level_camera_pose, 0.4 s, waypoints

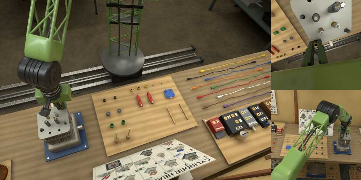R -244 670 316, 0 100 0, -98 0 -18, 12. Base. Camera 864, 8 85 53, 100 -9 0
R439668329500600500402500482012 B500500500

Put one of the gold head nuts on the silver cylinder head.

R439668329500600500412500547000
